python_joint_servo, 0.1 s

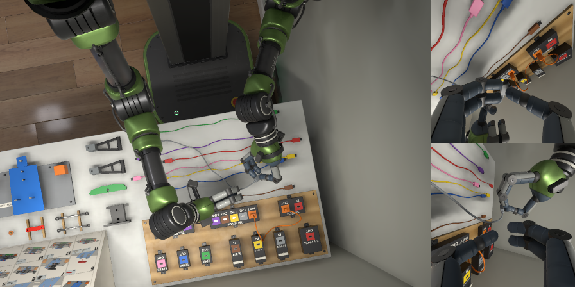R joints -9 15 94 33 -103 -87, 517 38 142, -19 93 -31, -18 28 94, 14, tips 0 -16 130, 12 15 131, -12 15 130. L joints -27 -19 129 -45 -59 -98, 481 103 116, 57 -23 -79, 70 64 32, 4, tips 0 12 128, 12 -9 130, -12 -9 129. Torso joints 633. Base. Camera 461 -22 1401, -7 2 -100, 18 98 0
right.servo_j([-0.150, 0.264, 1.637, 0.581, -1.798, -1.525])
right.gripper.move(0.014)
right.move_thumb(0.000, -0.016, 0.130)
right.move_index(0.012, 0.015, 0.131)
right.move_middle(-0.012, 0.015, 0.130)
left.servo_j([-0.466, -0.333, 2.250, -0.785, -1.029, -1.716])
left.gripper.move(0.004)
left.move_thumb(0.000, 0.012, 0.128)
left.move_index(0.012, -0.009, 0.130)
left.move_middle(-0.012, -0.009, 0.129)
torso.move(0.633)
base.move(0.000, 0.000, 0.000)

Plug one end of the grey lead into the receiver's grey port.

right.servo_j([-0.150, 0.247, 1.621, 0.634, -1.780, -1.444])
right.move_thumb(0.000, -0.016, 0.129)
right.move_middle(-0.012, 0.015, 0.131)
left.servo_j([-0.520, -0.289, 2.193, -0.895, -1.042, -1.542])
left.gripper.move(0.001)
left.move_thumb(0.000, 0.009, 0.126)
left.move_index(0.012, -0.005, 0.128)
left.move_middle(-0.012, -0.007, 0.128)
